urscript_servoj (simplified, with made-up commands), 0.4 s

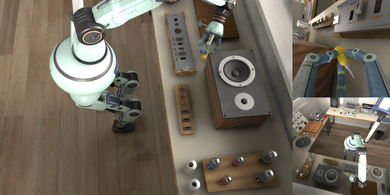R joints -12 57 62 -38 94 -34, 493 -41 54, -43 -69 -58, 30 50 -81, 22, tips 0 -18 146, 17 10 146, -17 10 146. Torso joints 195. Base. Camera 135 -799 1202, 3 43 -90, 99 -11 -2
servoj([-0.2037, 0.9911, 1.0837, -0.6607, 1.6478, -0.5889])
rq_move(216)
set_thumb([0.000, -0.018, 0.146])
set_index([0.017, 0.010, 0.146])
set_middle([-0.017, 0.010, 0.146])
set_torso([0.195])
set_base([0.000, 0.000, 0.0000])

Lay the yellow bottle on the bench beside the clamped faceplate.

servoj([-0.2030, 1.0255, 1.0727, -0.6619, 1.6205, -0.5795])
rq_move(242)
set_thumb([0.000, -0.016, 0.146])
set_index([0.012, 0.008, 0.144])
set_middle([-0.011, 0.008, 0.144])
